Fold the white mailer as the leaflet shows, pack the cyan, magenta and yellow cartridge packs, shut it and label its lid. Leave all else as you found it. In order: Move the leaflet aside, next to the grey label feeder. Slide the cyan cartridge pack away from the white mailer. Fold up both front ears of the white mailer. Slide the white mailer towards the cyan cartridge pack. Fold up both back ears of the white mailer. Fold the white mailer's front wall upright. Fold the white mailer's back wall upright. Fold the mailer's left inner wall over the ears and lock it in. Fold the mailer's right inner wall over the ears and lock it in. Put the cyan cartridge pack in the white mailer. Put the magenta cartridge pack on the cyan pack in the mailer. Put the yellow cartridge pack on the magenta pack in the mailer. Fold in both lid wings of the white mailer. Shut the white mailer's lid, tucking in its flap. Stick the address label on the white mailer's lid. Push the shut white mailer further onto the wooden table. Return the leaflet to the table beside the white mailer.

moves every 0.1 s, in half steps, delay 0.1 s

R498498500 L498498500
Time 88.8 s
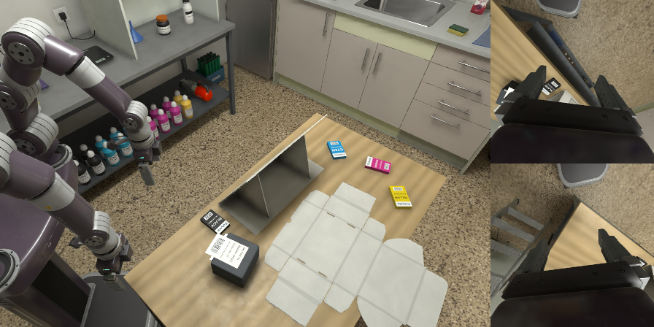C548 R408720343499600500497500600094e387597337 L420700418500600500498500600094e375588419

B498504497
B493514489
B486528480
B479540471
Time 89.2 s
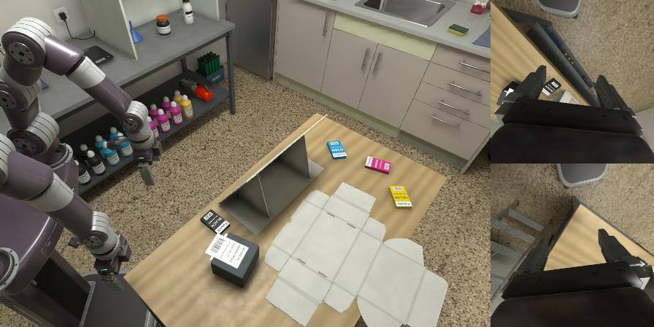C548 R406720344499600500499500600094e385597339 L420700418499600501500499600094e374588421

B475549465
B474552462
B476550464
B479543468
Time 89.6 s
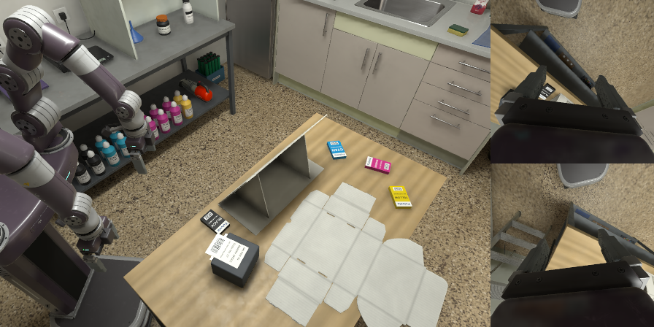C548 R391720358499600500509500600094e371597353 L412699431500600500510500600094e369588435

B484533476
B490520485
B497509493
B503507491
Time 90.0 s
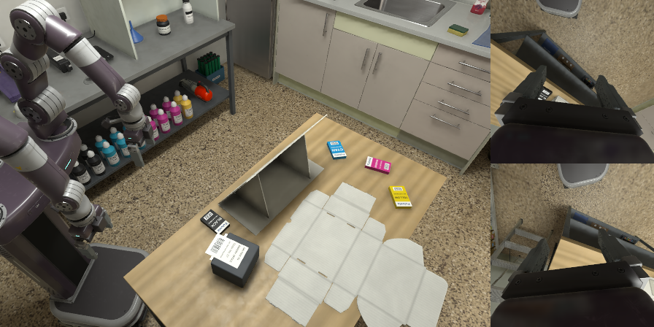C548 R384720366499600500515501599094e362597364 L410700438500600500516500599094e366588446

B507514483
B511524471
B516534460
B520542450
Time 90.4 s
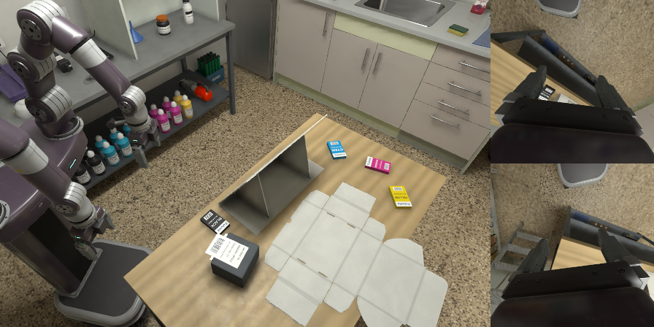C548 R386720366499600500522500598094e363597367 L416699436500600501522499597094e371588449

B523548443
B527553436
B530558431
B531560427
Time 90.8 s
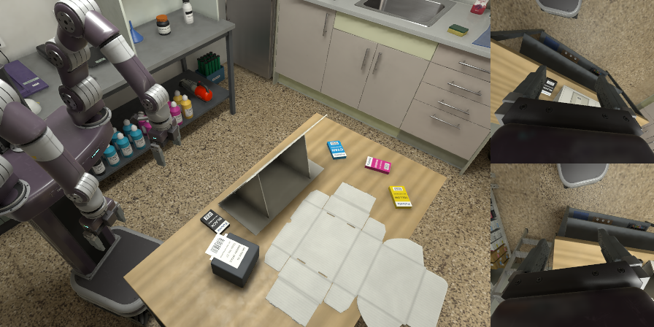C548 R391720374499600500538500592094e369597376 L433699437500600500539500592094e390588456

B532561425
B532562424
B531561426
B530558430
